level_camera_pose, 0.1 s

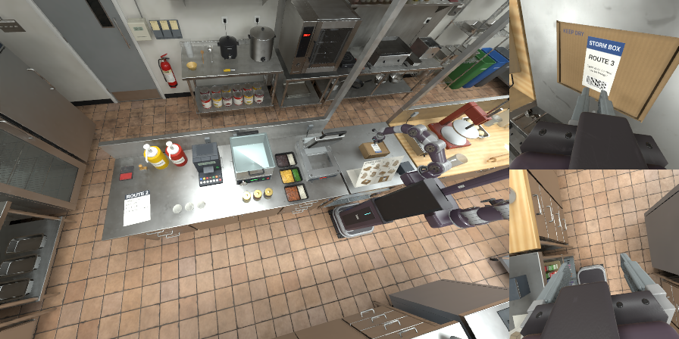R 1871 1186 300, 41 91 9, 20 1 -98, 94. L 1372 1403 1034, 44 89 9, -88 45 -15, 20. Base. Camera 1540, 6 90 44, 100 -6 0
R968796325541591509520501402094 L843851509544589509412545485020 B500500500

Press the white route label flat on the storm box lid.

L843851508
